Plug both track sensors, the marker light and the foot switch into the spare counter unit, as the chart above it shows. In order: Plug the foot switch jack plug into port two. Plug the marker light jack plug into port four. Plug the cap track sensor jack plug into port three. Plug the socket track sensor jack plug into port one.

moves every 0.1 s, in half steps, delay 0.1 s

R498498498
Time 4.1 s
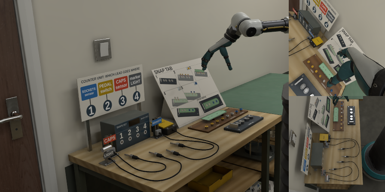C514 R578570635500600500408500539096t515488623i521606624m504606625r487607622l472604602e681525621

B501502500
B504508500
B507517500
B511526500
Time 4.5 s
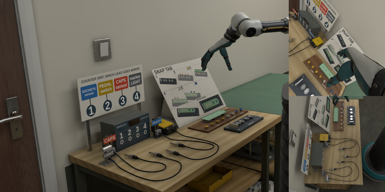C514 R576570633500600499408500539096t515488623i521606624m504606625r487607622l472604602e679525618

B515534500
B519541500
R490498497 B521547500
B524553500
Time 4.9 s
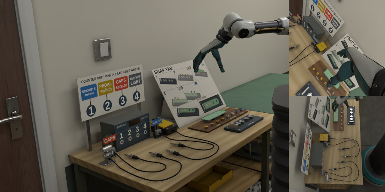C514 R562569620500600500408500539096t515488623i521606624m504606625r487607622l472604602e665525606

B526558500
B528562500
B528564500
B529566500
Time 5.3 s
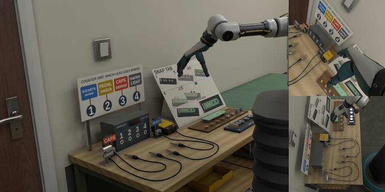C514 R542569601500600500408500539096t515488623i521606624m504606625r487607622l472604602e645525587

B529566500
B528564500
B527562500
B526559500
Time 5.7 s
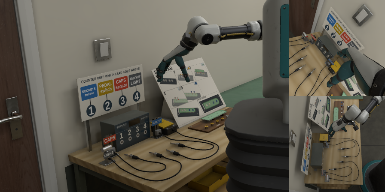C514 R522570582500600500408500539096t515488623i521606624m504606625r487607622l472604602e629525571

B524554500
B523550500
B519542500
B516536500
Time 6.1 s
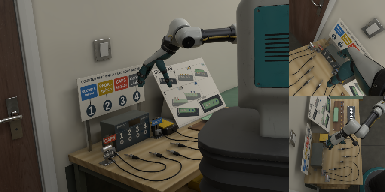C514 R502570564500600500408501539096t515488623i521606624m504606625r487607622l472604602e606525550

B512528500
B509520500
B505511500
hold
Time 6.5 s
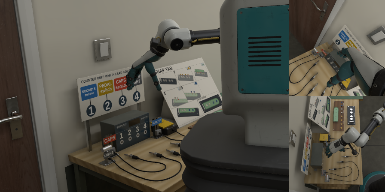C514 R495570557500600500408501539096t515488623i521606624m504606625r487607622l472604602e599525544

hold
hold
hold
hold
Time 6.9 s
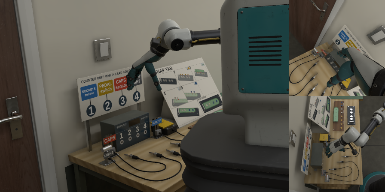C514 R496570558500600499408500539096t515488623i521606624m504606625r487607622l472604602e599525544

hold
hold
hold
hold
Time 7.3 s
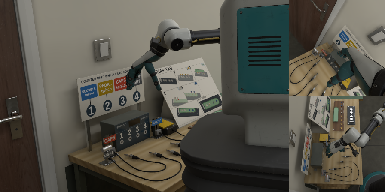C514 R496570558500600500408500539096t515488623i521606624m504606625r487607622l472604602e599525544

Rm500499500
Ri498500500m500488501r500494501l500499500
Ri496500500m500457488r500467498l502482507
Ri495500500m502442464r502439474l505451500
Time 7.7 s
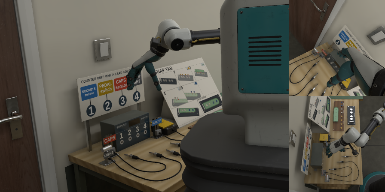C514 R496570558500600500408500539094t515488623i519606624m504588625r487595623l472600604e599525544

Rm502457455r502445453l507438474
Ri498500500m502481466r504470452l505457454
Rr502495472
Rm500498493r500499489l501500481
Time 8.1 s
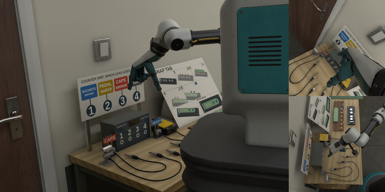C514 R496570558500600500408500539072t515488623i516605624m506544580r490540574l478538571e599525544

Rm500500495r500500495l501501493
R498500500500504500500t500510501i500490501m500500497e500516498
R498508504498510502500t500512501i500489501e499532494
R499520512496520504500t500513501i500487500e503534494
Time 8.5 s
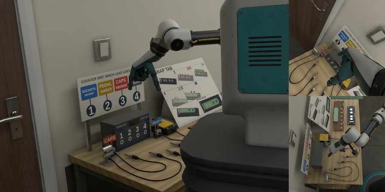C514 R496571558500600499409500542059t515496624i516596625m506544575r490540566l479539560e599528543

R502528518495528507500t500510497i499487490e503536492
R504538520495534507500t500511490i500486484e506556483
R506538519495538509500t501513483i501489484e502570478
R506540518495538509500i502490492e501574474
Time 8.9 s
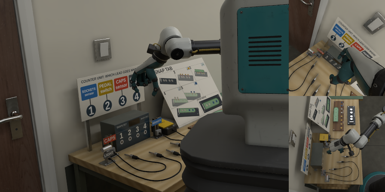C514 R496577562495600496419498558037t516509618i515580613m506544575r490540566l479539560e600535541

R508538517495538509500t501511491i502490497e499568474
R510540515495536507500t500510497i501488500e499564470
R511538511495536507500t501510499i501489500
R513538509495536507500t501509500i500495500
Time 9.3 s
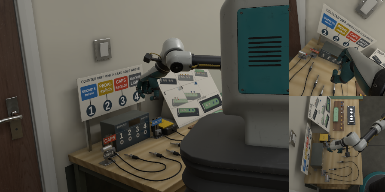C514 R499586566487599494440497580016t517524607i517565608m506544574r490540566l479539560e599553534

R515540507495536507500i501496500
R517540504495536507500t500506500i500498500
R518540502495538507500t500498498i501494498m500500499r500500499l500500499
R520540500497538506500t500498500i500499500m501500500r500500499l500499500
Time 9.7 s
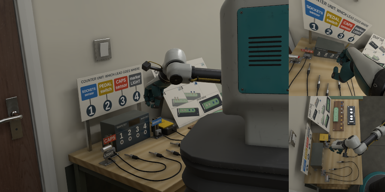C514 R502595567480598494462498593006t517531606i518561608m506543574r490540566l479539560e598564527

R520540498497538506500t500500499i500497499m500500499
R521540494497538506500t500509497i501493496m500500498r500501498l500500498
R521538492497536506500t500501500i500500499m500500501r500500501l500501500
R523538490499536506500t500501501i499504501m500500501r500500501
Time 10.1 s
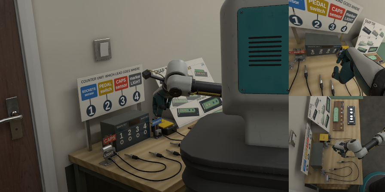C514 R506603567474597498488499599001t518534604i519556605m506543573r490540565l479539558e597574518

R523538488499538506500t500498502l500500501
R524538483498538504500
R526536481498538504500
R528536479498538504500
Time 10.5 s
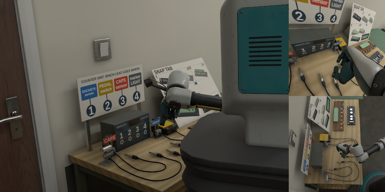C514 R511610565471596503512500599005t517532606i518562607m506543574r490540566l478539560e596580510

R528536477498538504500
R527534473500538504500
R527530469502536504500
R529530465502538504500
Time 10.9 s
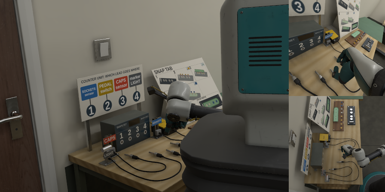C514 R517619559469594512541501591005t517532606i518562607m506543574r490540566l478539560e593589495

R528528463502538504500
R528526461502536504500
R526522461504534502500
R523518468504528502500
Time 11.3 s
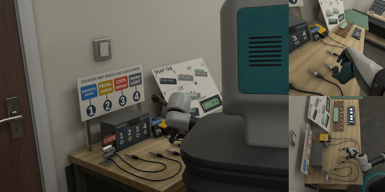C514 R523624552471593522563501578005t517532606i518562607m506543574r490540566l478539560e590593483

R515512474502520500500
R508506483502512500500
R503502490502508500500
hold
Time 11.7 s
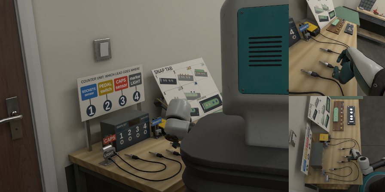C514 R526626549473593526570500571005t517532606i518562607m506543574r490540566l478539560e589594478

R500498498500502500500
hold
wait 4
R498496496
hold
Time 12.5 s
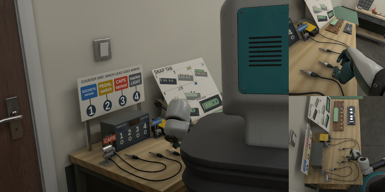C514 R526626548474593527571500570005t517532606i518562607m506543574r490540566l478539560e589594478

hold
R498496498
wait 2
R496512504
R493526509
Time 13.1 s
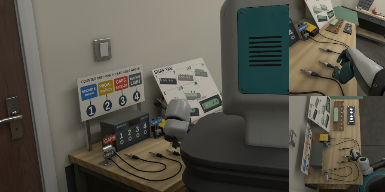C514 R526626548474593527571500570005t517532606i518562607m506543574r490540566l478539560e588595477

R491542513500502500500
R491546511
R493540507
R496526502
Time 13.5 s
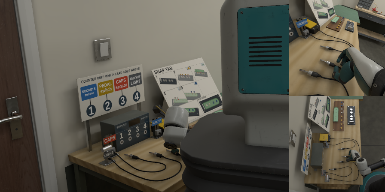C514 R524635551474593527572500569005t517532606i518562607m506543574r490540566l478539560e586595478

R498514500
R500506498
R500504498
Ri500500501
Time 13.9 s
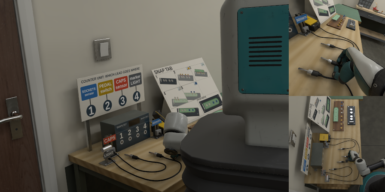C514 R524638551474593527572500569005t518533606i518562607m506543574r490540566l478539560e586595478

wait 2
Rt499504501i500496501
hold
Ri501495500
Rt500502500i501495500
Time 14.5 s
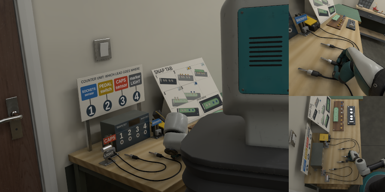C514 R524638551474592527572500569000t518536606i518558608m506543574r490540566l478539560e586595478

Ri501495500
Rt500500499i500498499
Rt500504497i500495497m500500497r500500497l501500497
Rt501507495i501493495
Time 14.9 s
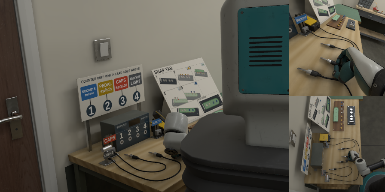C514 R524638551474593527572500569000t518535606i519556608m506543574r490540566l478539559e586595478

R498498498m500500497r500500497
R496488500t500508497i501492497m500500497r500500497l501501498
R492474503t500507498i501494498m500500497l501501498
R488464505t500504499i501497499m500500497r500500497l500500498
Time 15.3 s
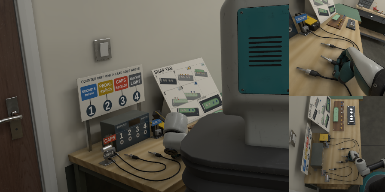C514 R524637552474593527572500569000t518536605i519554606m506543570r490540562l479540556e585595478

R477458510i500497499m500500497r500500497l500500498
R460452518498500498500m500500497l500500498
R438458524498500496500m500500497r500501498l500501498
R420476526495502494500i501496498m500501498
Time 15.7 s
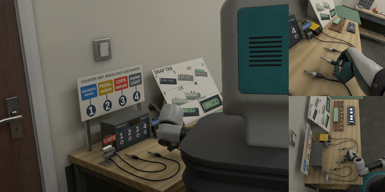C514 R518629555474593526572500569000t518536606i519554607m507543566r490540559l479540553e577595483

R413498531495502494500
R415510537495500494500m500501499r499501499l500501499
R430514539
R451510533t501505498i501495498r500501499
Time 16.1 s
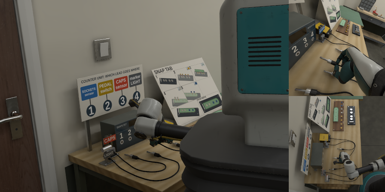C514 R501629562478595523572500569000t518536606i519554607m507545564r490541557l478541552e557592488

R470506525t501506497i501494497m500500499r500501499
R482500516t501507497
R489498509t501506497r500501499l500500499
R494496505t500504498i500496498
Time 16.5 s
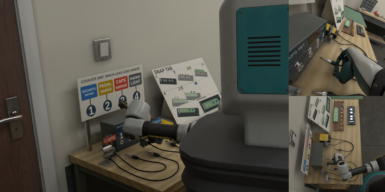C514 R495631567478595523572500569000t518536606i519554607m507545563r490542557l478542551e551590490

hold
R500496500l501500500
R500496498m500500501
hold
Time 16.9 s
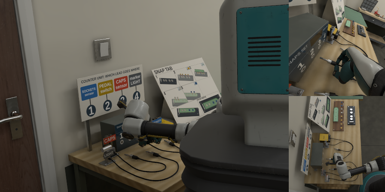C514 R494631568478595523572500569000t517536606i519554608m507545563r490543556l478542551e551590491

hold
hold
hold
R502496498
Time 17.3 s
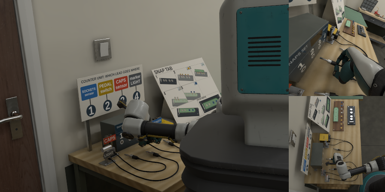C514 R494631568478595523572500569000t517536606i519554608m507545564r490543556l479542551e551590491

hold
hold
hold
hold
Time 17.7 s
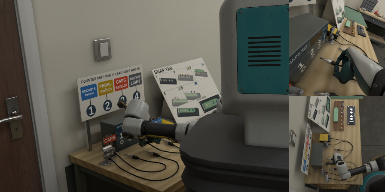C514 R494631568478595523572500569000t517536606i519554608m507545564r490543556l479542551e551590491

hold
hold
hold
hold
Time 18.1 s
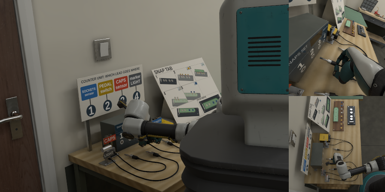C514 R494631568478595523572500569000t517536606i519554608m507545564r490543556l479542551e551590491

hold
hold
hold
hold
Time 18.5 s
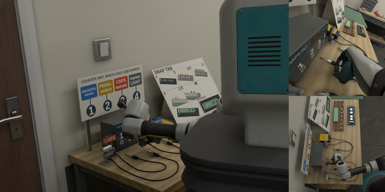C514 R494631568478595523572500569000t517536606i519554608m507545564r490543556l479542551e551590491

R502496496
hold
hold
hold
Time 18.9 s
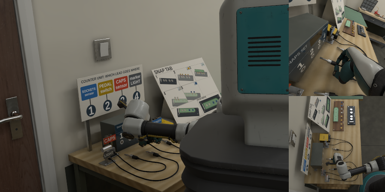C514 R495631568478595523572500569000t517536606i519554608m507545564r490543556l479542551e551590491

hold
R498496500496502496500
R494496503493502493500
R490496505491500491500
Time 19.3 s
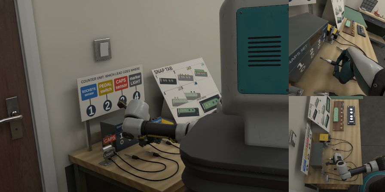C514 R495631568479595522573500569000t517536606i519554608m507545564r490543556l479542551e551590491

R491498507491500491500
R487496509
R485496512
R487496509
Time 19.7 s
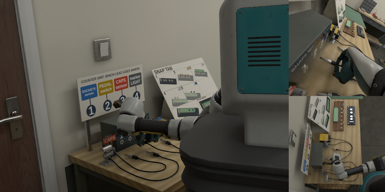C514 R492631570484597517573500568000t517536606i519554608m507545564r490543556l479542551e544586494

R489494509
R489496509
R487496511
R485496512
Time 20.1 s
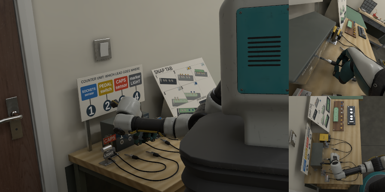C514 R489631572484597517573500568000t517536606i519554608m507545564r490543556l479542551e541584496

R485496512
R485494512
R483494512t502505498i501495498
R481492510t502506497i501494497m500500499
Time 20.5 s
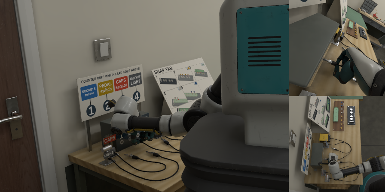C514 R487631575485597517573500568000t516536606i519554608m507545564r490543556l479542551e537581498

R483494508t502507497i501493496
R479492512t503508497
R477492514t503509496i502491495
R477494514
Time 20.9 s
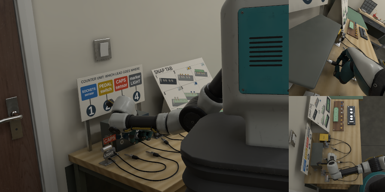C514 R485631576485597517573499568000t515537606i519554608m507545563r490543556l479542551e534579499

R483494510
Rt503509496
hold
R494494503
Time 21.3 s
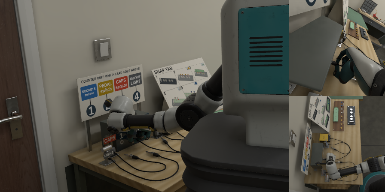C514 R484631577485597517573499568000t516537606i520554608m507545563r490543556l479542551e533578499

R502494498
R506494495
R505496493
hold
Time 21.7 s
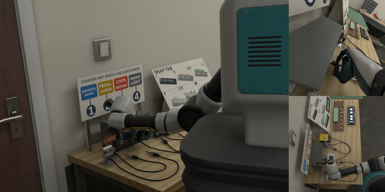C514 R484631577484597517573500568000t517537606i520554608m507545563r490543556l479542551e535580498

Rt501506497i500493496
Rt500504498i499495497
R504496496t501505498
Rt501506497i501494496
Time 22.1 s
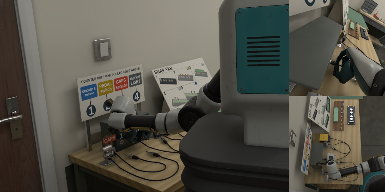C514 R485631577484597517573500568000t518537606i519554608m507545563r490543556l479542551e535580498

Rt501507496i502493496
Rt501508496i502492496
Rt501507496i501493496m500500501r500500501l500500501
R506496495t500503498i499499498m500499505r500499502l501499504
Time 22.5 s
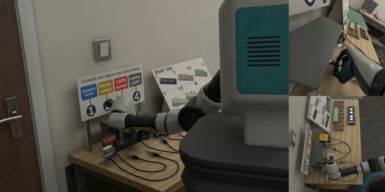C514 R485631576484597517573500568000t518537606i521554608m507545563r490543556l479542551e536580498

Rt499497500i498505499m500500506r500498505l501498507
R505494493t499495501i498508500m500498508r500498508l500499504
R505490493i498508501m500500507
R504486496t500497500i499504500r500500504l500500502
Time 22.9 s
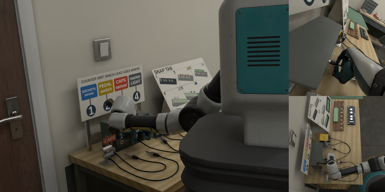C514 R485631576484597517573500568003t518533607i518560608m507543571r490540563l479540556e536581498

R506480495t500499500i500501500r500500502l500500502
R507474491i500499500
R516470482t500501500l500499501
R527466471502498500500
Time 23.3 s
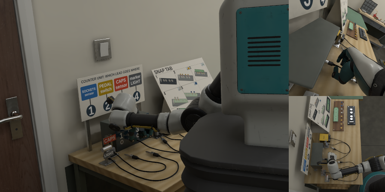C514 R486627575484597517573500568006t518532607i518562608m507544574r490540566l478540558e539582497

R542470456504496504500
R556480438507492507500l501500501
R565496427507492509500
R567508423509490511500
